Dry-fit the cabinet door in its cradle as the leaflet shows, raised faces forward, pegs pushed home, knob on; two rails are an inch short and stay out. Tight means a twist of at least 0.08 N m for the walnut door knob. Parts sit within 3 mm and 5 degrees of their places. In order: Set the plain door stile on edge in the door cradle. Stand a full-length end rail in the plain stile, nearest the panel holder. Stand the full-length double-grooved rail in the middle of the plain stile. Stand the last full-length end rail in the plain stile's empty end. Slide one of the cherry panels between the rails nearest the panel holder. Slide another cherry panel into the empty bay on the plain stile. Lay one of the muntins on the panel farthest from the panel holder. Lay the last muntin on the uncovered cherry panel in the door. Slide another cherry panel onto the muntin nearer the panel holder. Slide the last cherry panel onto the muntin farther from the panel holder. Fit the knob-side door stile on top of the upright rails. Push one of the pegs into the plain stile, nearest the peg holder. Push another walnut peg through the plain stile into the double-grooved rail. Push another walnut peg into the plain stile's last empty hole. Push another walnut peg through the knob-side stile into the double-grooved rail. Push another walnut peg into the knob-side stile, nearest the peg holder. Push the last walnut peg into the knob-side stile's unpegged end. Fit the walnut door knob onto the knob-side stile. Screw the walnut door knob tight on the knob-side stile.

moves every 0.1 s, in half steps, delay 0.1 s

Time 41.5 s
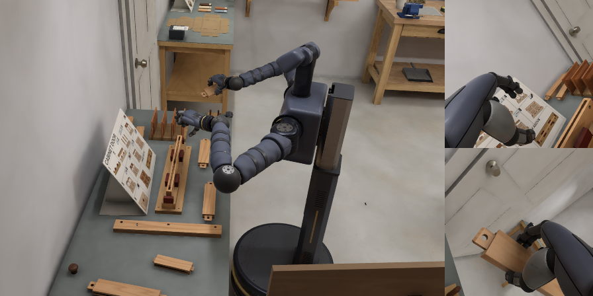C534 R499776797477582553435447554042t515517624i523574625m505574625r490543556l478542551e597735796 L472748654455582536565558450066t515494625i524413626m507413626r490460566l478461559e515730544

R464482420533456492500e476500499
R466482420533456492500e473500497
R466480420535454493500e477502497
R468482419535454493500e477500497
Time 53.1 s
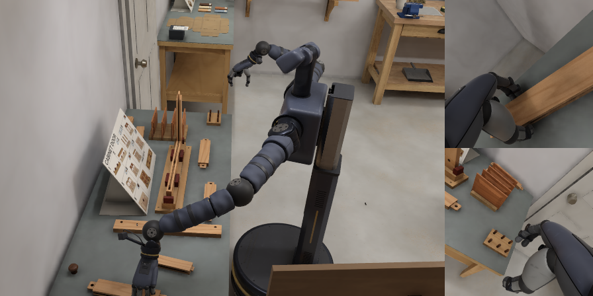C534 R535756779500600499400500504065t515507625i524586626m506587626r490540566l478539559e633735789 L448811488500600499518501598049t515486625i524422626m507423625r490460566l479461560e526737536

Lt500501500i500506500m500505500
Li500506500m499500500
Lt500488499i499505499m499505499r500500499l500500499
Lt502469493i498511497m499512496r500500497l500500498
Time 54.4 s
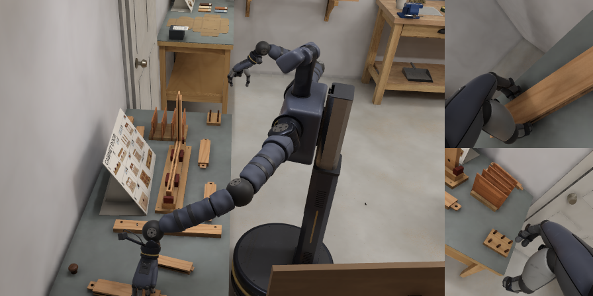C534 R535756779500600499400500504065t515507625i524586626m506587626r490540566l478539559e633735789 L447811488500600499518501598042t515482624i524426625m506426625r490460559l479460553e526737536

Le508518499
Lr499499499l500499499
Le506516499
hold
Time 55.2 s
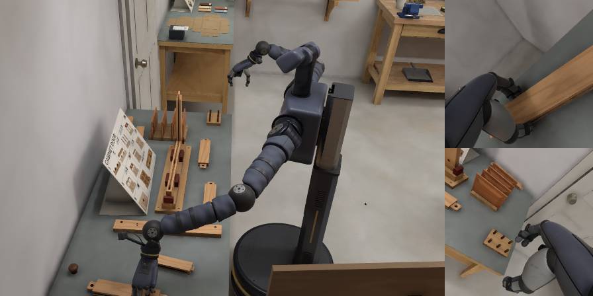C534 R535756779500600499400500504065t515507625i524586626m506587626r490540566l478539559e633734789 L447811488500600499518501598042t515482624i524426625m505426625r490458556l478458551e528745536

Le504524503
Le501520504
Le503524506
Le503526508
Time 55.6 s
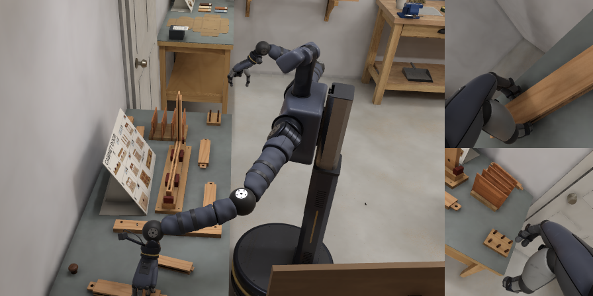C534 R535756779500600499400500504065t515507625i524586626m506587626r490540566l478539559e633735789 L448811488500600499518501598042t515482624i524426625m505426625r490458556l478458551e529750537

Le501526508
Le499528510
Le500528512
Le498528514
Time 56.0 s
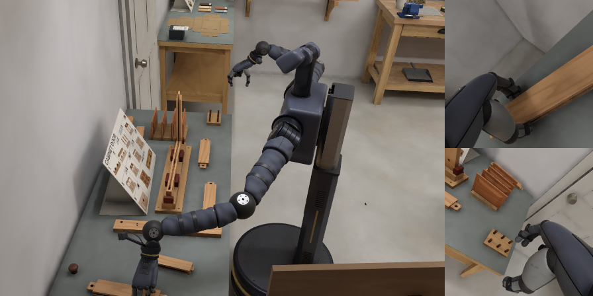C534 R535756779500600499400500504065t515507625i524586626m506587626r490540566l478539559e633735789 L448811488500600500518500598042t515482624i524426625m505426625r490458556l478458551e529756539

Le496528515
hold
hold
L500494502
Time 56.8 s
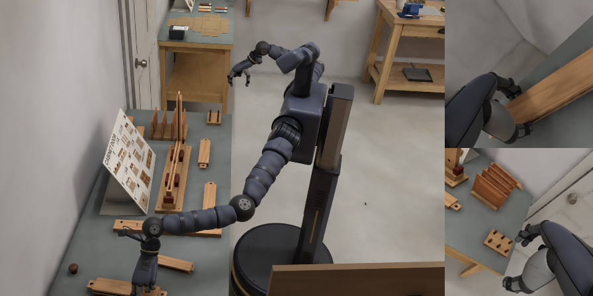C534 R534756778500600499400500504065t515507625i524586626m506587626r490540566l478539559e633735789 L447804489498600499518501598042t516482624i524426625m505426625r490458556l478458551e532757538

L507442568501504524500e562492466
L504438582502506530500e561502474
L503438588504506532500
L505438590504504534500
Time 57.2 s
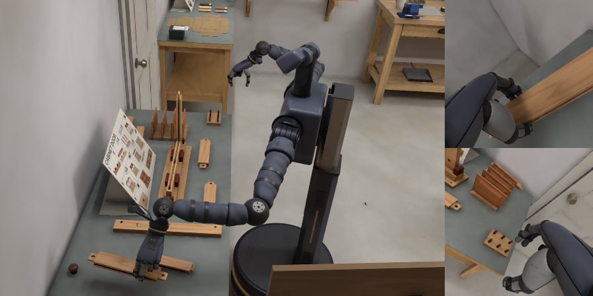C534 R535756778500600499400500504065t515507625i524586626m506587626r490540566l478539559e633734789 L447791505479598499521505598042t516483624i524426625m505426625r490458556l478458551e545757532

L510442592504504534500
L512444593504506534500
L514450595507506535500e528542515
L516456597508504535500e524542517
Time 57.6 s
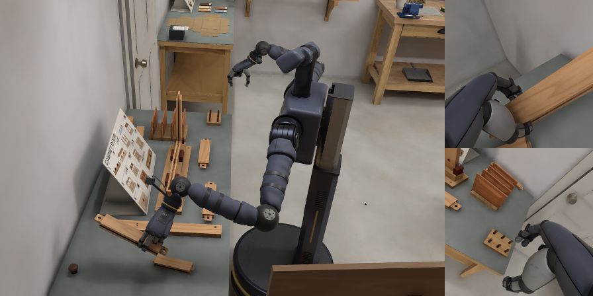C534 R535756779500600499400500504065t515507625i524586626m506587626r490540566l478539559e633734789 L448779526455589503523509597042t515483624i524426625m505426625r490458556l478458551e552766535

L517462599508504535500t503456483r500499499e521546522
L517466599507506537500e517546524
L517474591506504533500e515542524
L516482579507504527500e511536525
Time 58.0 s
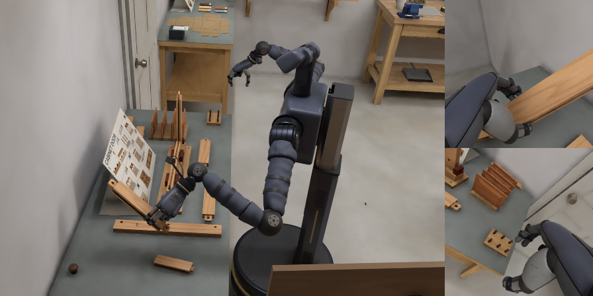C534 R535756779500600499400500504065t515507625i524586626m506587626r490540566l478539559e633735789 L451770547433574508524511597042t514483624i524426625m505426625r490457556l478458551e556776539

L512490561507504521500e509528521
L510494547506502517500e506522517
L511494553506500519500e504526520
L515494569507502523500e502530528
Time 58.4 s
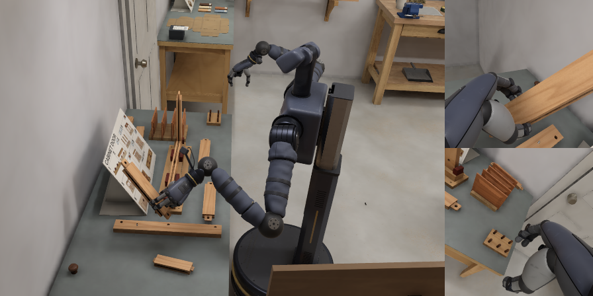C534 R534756779500600499400500504065t515507625i524586626m506587626r490540566l478539559e633734789 L453767560422562512523510597042t514483624i524426625m505426625r490457556l478458551e557781544

L517494587507500527500e497540537
L517492601508500529500e488546550
L516492607510498531500e482550563
L514494607510496529500e477552573
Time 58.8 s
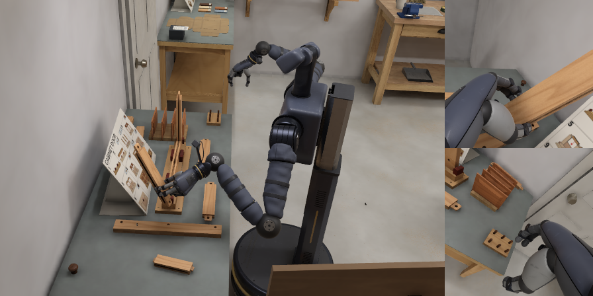C534 R535756779500600499400500504065t515507625i524586626m506587626r490540566l478539559e633734789 L456765580411543515521510597042t513483624i524426625m505426625r490457556l478458551e554791555

L512496607509496527500e474550582
L512496607509496525500t506456483m500524491e475546590
L512496609507494523500e476542596
L510498610507494521500e476534600
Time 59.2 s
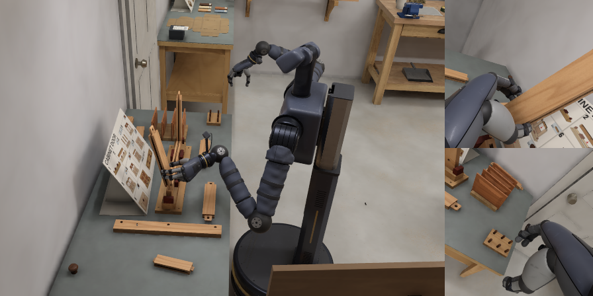C534 R534756779500600499400500504065t515507625i524586626m506587626r490540566l478539559e633734789 L458764604404524513515507599042t514483624i524426625m506426625r490457556l478458551e548801575

L510500610506492519500e479526601
L512502609506492517500e483520601
L512504609506492515500e484512599
L511506605506492513500e488506596
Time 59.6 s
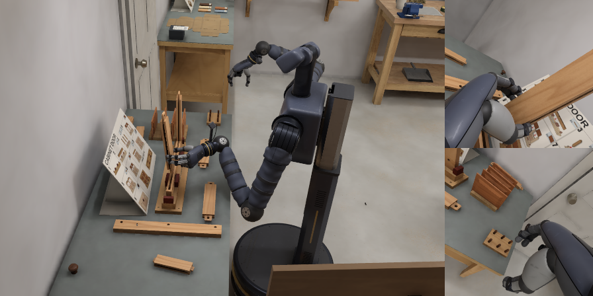C534 R535756779500600499400500504065t515507625i524586626m506587626r490540566l478539559e633735789 L460763629401510508508504600042t514483624i524426625m506426625r490457556l478458551e544806597

L510506595505494511500t507456483i497524493e490500584
L508508580505494509500e492496567
L505516552503496508500
L503526526
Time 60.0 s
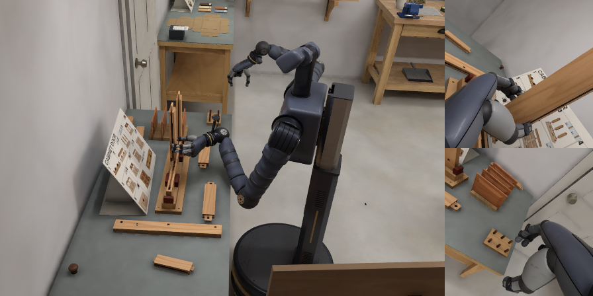C534 R535756779500600499400500504065t515507625i524586626m506587626r490540566l478539559e633734789 L462765648400501502502500600042t515483624i524426625m506426625r490457556l478458551e542806613

L501518510
hold
hold
hold
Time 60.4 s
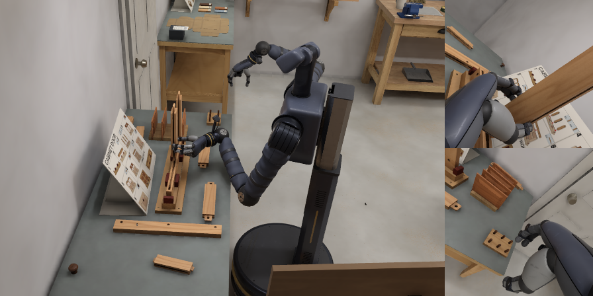C534 R535756779500600499400500504065t515507625i524586626m506587626r490540566l478539559e633734789 L462768650400500502502500600042t515483624i524426625m506426625r490457556l478458551e543806613

L502502498
L502506498
L502508498500498500500
L500508498
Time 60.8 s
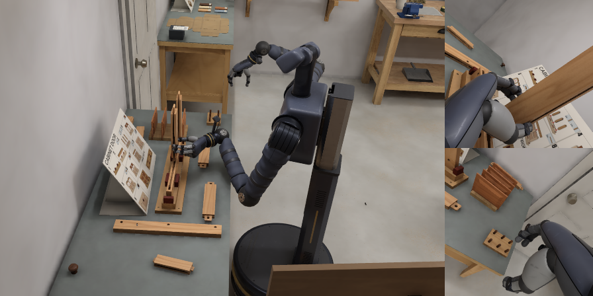C534 R535756779500600499400500504065t515507625i524586626m506587626r490540566l478539559e633735789 L463769650400500502502501600042t515483624i524426625m506426625r490457556l478458551e544806613

L500506500
L500506500
L502508500
L502508500
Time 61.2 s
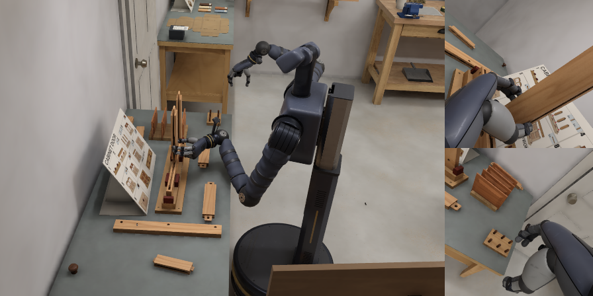C534 R535756779500600499400500504065t515507625i524586626m506587626r490540566l478539559e633735789 L463771650400500501501500600042t515483624i524426625m506426625r490457556l478458551e544806612

L500508500
L500508498
L500508498
L500508500
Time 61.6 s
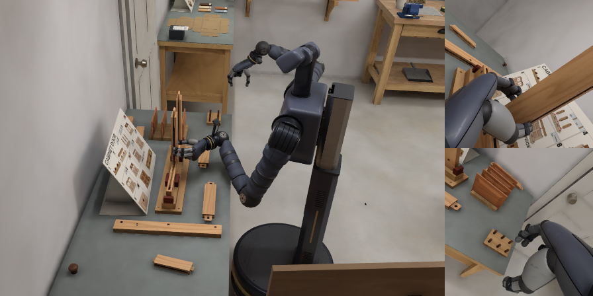C534 R535756779500600499400500504065t515507625i524586626m506587626r490540566l478539559e633735789 L463773650400500501501500600042t516483624i524426625m506426625r490457556l478458551e545807612

L500510500
L502510500502500500500
L502510498
L500510498
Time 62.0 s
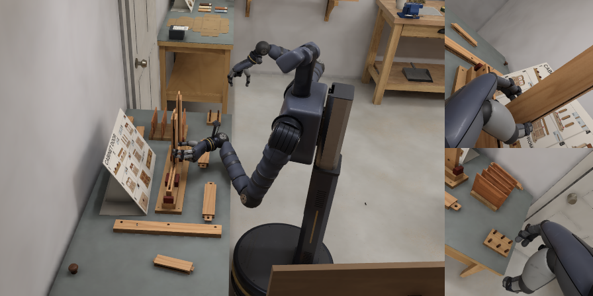C534 R535756779500600499400500504065t515507625i524586626m506587626r490540566l478539559e633735789 L463775650400500501501500600042t516483624i524426625m506426625r490457556l478458551e546807611

L500510500
L500508500
L500508500
L500510500
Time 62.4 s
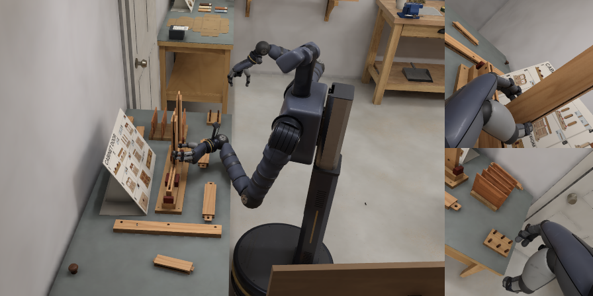C534 R535756779500600499400500504065t515507625i524586626m506587626r490540566l478539559e633734789 L463777650400500501501500600042t516483624i524426625m506426625r490457556l478458551e546807611

L500510500
L500510498
hold
L498500500500500500500
L500500500
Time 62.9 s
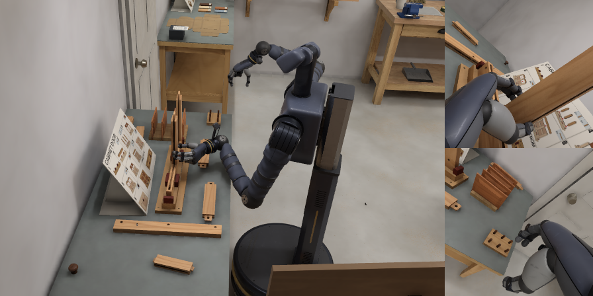C534 R535756779500600499400500504065t515507625i524586626m506587626r490540566l478539559e633735789 L463777650400499501501500600042t517483624i525426625m507426625r490457556l478458551e546807611

hold
L500502500502500498500
hold
hold
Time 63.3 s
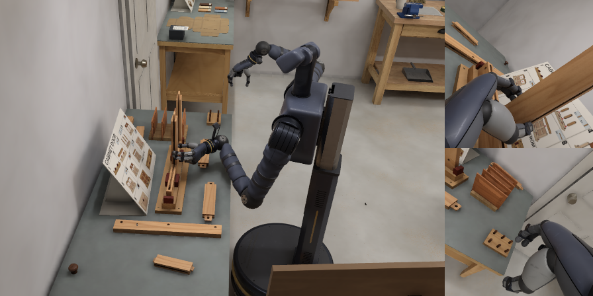C534 R535756779500600499400500504065t515507625i524586626m506587626r490540566l478539559e633735789 L463777650400500501501500600042t516483624i524426625m506426625r490457556l478458551e547807611

Rm500500499
Rt506504501i500504499m500501500
Rt534522498i501516498m500513501r500499508l500500502
Rt553546484i502538487m500530500r498512538l500500516
Rt548567466i503547477m499548489r493556553l492525542
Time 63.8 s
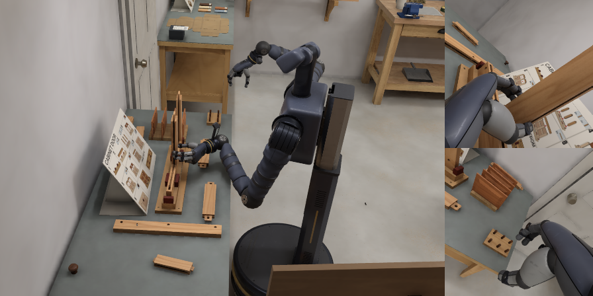C534 R535756779500600499400500504062t548526623i525604623m506601627r490539579l479538564e633735789 L463777650400500501501500600042t516483624i524426625m506426625r490457556l478458551e547807611

Rt514573454i502537477m498551477r493599525l481569534
Rt489554464i501519484m498535478r495590494l481581507
Rt483528481m499511491r500542485l489550491
Rt489509495i500500499m500497502r500509493l499513492 Lt503456483
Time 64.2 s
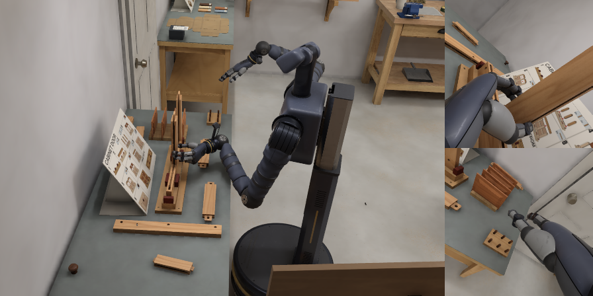C534 R535756779500600499400500504031t562600576i527641599m504650605r483638604l460615593e633734789 L463777650400500501501500600042t516483624i524426625m506426625r490457556l478458551e547807611

Rt495497506i501492508m500466520r501489508l499500500
Rt492489513i502484514m500415510r503442515l503475511
Rt484482516i502473519m501398467r506405486l513435500
Rt479480515m501429440r506418451l517426470
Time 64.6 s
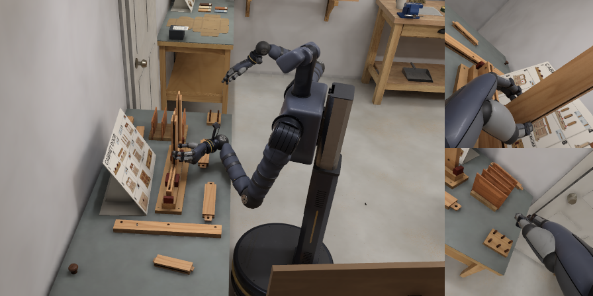C534 R535756779500600499400500504000t550591589i529625613m505564616r487577619l467585604e633734789 L463777650400500501501500600042t516483624i524426625m506426625r490457556l478458551e547807611

Rt481489506m501476449r503459443l511451453
Rt490494502i500494503l506487462
Rt497498499m500501494r500500490
Rt500498500r500501495l501501495 L500500500
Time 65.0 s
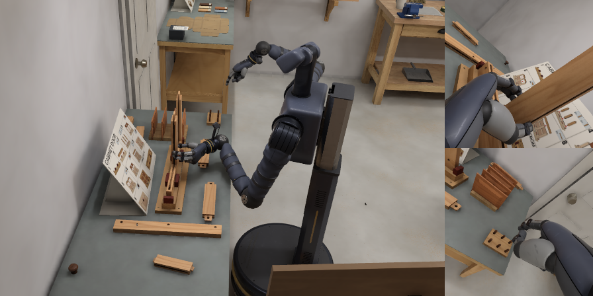C534 R535756779500600499400500504000t533580595i529611621m505540565r490536562l478537557e633735789 L463777650400500501501500600042t516483624i524426625m506426625r490457556l478458551e547807611

Rt500498500
Rt500499500
hold
hold
L500500500
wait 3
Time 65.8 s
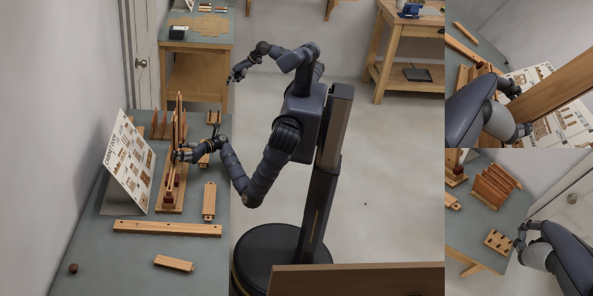C534 R535756779500600499400500504000t533578595i529610621m505540564r490537559l478537555e633735789 L463777650400500501501500600042t515483624i524426625m506426625r490457556l478458551e547807611

R513498521500508500500 L500502498t502469492i498516497m500516495
R526496545500518500500 Lt500493499i500504499m500504499
R539494566500524502500 Lt500501500i500499500m500499500
R546492577502528502500 L504502499t500502500i500498500m500498500
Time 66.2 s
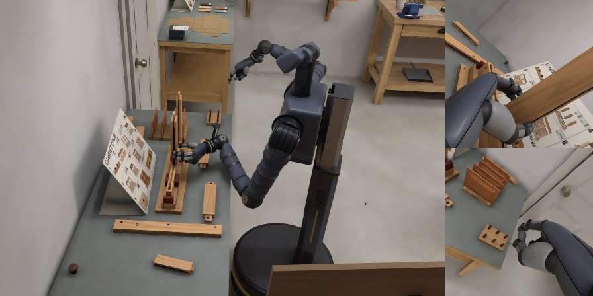C534 R540755787499600499401499515000t533578595i529610621m505540564r490537559l478537555e638737787 L463777650400500501501500600045t516485624i524425625m507425626r490457556l478458551e547807611

R548492581502530500500e526522483 L524502499t500502500i500497500m500497500
R549492583502532500500e518520486 L546502498t500505500i500495500m500495500r500501501l500500501
R549492585502532500500e520516485 L560500498t500510499i499487499m499487499r500502504
R551492584502532500500e517510488 L561498500t499508500i499491500m500491500l501502505
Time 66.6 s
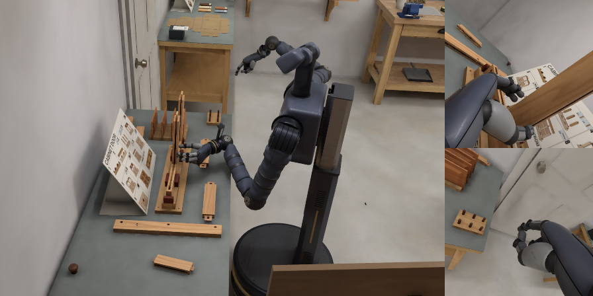C534 R550754806499600500408499538000t533578595i529610621m505540564r490537559l478537555e643741783 L471777650400500502502500600057t516491624i524418625m506418626r490458557l478458552e552808610

R551492584502532500500e515504490 L550500500t499503500m500495500r500501507l500501503
R547492583502530500500e511506493 L534500500r500501505l501503504
R542492575502528500500e504502498 L516500502t500498500i500501500m500501500r500501504l501502503
R536494564502524500500e500500500 L504500501r500500502
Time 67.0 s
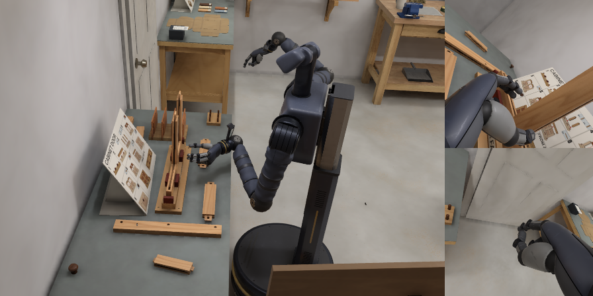C534 R561752824499600501419498558000t533578595i529610621m505540564r490537559l478537555e645742782 L480777650400500501501500600066t515494624i523413625m506413625r490460564l479462557e556809609

R528496549502518500500 L500500500r500500502l500500502
R518496532502514500500
R510498517
Ll500499501
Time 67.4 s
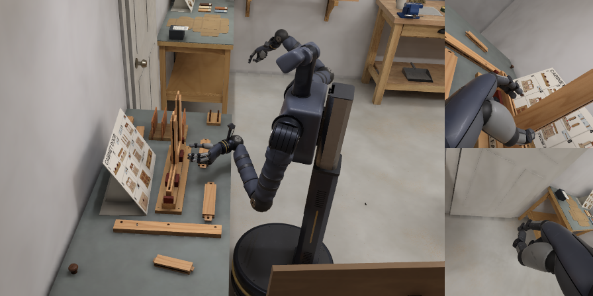C534 R565751832499600502425498567000t533578595i529610621m505540564r490537559l478537555e645742782 L480777650400500501501500600065t515493624i523414625m506414625r490460566l479462559e556809609

hold
hold
hold
R500500498
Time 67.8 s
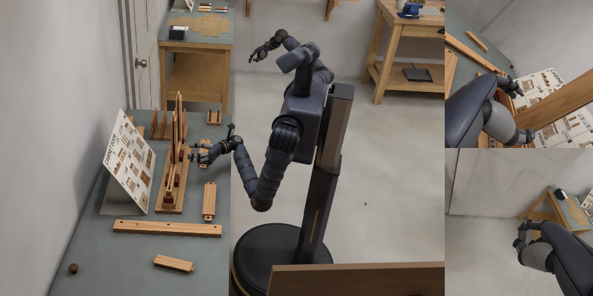C534 R565751832499600502425498566000t533578595i529610621m505540564r490537559l478537555e645742782 L480777650400500501501500600065t515493624i523414625m506414625r490460566l479461559e556809609

hold
R500500498
hold
hold
hold
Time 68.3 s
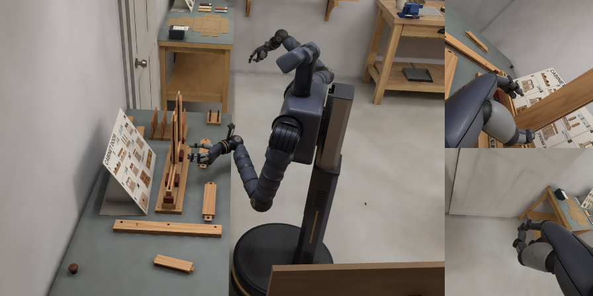C534 R565751832499600502425498566000t533578595i529610621m505540564r490537559l478537555e645742782 L480777650400500501501500600065t515493624i523414625m506414625r490460566l479461559e556809609

hold
B500500502
B500500508
B500500518
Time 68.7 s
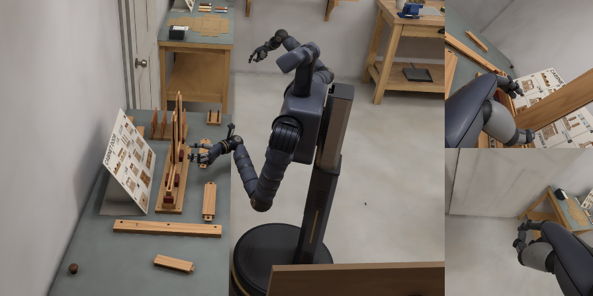C534 R564752832499600502425498566000t533578595i529610621m505540564r490537559l478537555e644742782 L480777650400500501501500600065t515493624i523414625m506414625r490460566l479461559e557809608

R498500498 B500500528
R496500499 B500500537
R496500499 L499500496 B500500545
B500500552
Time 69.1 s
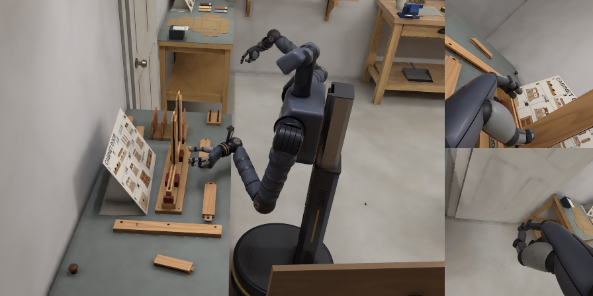C534 R548752828499600502419498559000t533578595i529610621m505540564r490537559l478537555e630742786 L481777638400500492492500600065t515493624i523414625m506414625r490460566l479461559e562809604

B500500559
B500500565
R498498498 B500500570
B500500573
